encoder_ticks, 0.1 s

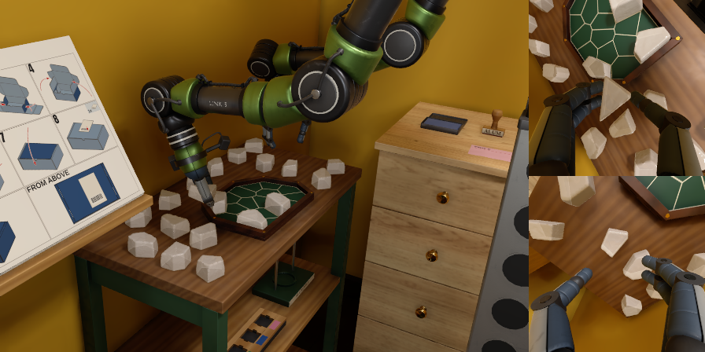R joints -6 17 65 -30 -110 -51, 520 -229 88, 0 0 -100, 60 80 0, 69, tips 0 -44 145, 12 42 147, -12 43 147. L joints 0 16 67 -1 -110 -52, 512 158 91, 1 -48 -87, -72 61 -35, 34, tips 0 26 145, 12 -25 146, -12 -25 147. Torso joints 797. Base. Camera -119 1072 641, 43 -80 -42, -87 -49 4
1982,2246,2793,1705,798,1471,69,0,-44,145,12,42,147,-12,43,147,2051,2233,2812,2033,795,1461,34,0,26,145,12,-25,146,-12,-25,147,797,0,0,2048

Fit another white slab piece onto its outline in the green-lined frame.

1983,2245,2793,1705,798,1471,70,0,-43,145,12,42,147,-12,43,147,1968,2247,2793,1894,841,1141,19,0,17,142,12,-17,145,-12,-17,145,797,0,0,2048
